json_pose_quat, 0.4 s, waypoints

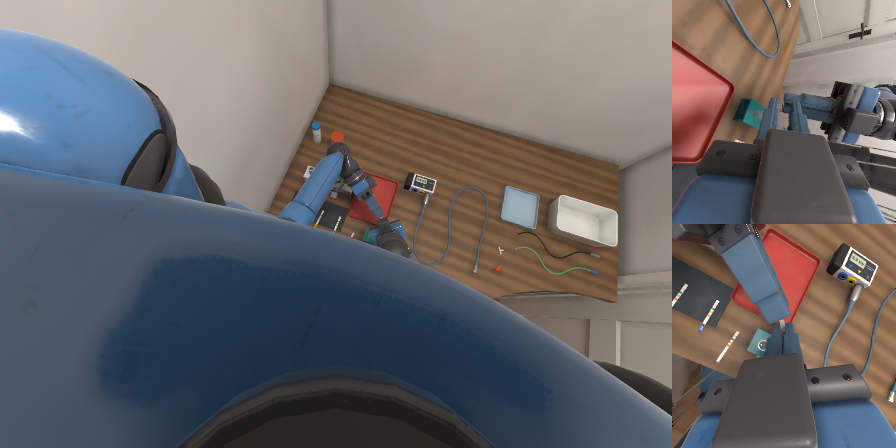R 374 -4 128, 57 21 -79, 63 -73 26, 6. L 399 27 139, -34 -82 -47, -58 -21 79, 18. Camera 77 23 897, 28 14 -95, 44 -90 0
{"right": {"position": [0.374, -0.004, 0.128], "rotation": [0.015, 0.872, 0.368, 0.322], "gripper": 0.006}, "left": {"position": [0.399, 0.027, 0.139], "rotation": [0.515, 0.779, -0.357, 0.018], "gripper": 0.018}}

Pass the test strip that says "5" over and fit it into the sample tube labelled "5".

{"right": {"position": [0.373, -0.004, 0.128]}, "left": {"gripper": 0.000}}
